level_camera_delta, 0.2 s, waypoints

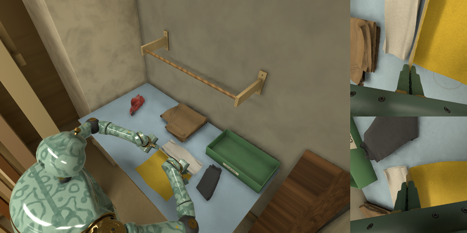R 37 1086 637, 39 85 36, -60 53 -59, 2. L -147 1085 822, 37 85 38, -61 53 -59, 2. Base. Camera 1158, -2 70 71, 100 2 0

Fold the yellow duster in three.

R494514494502500498501 L493515495502500498498 B500500500
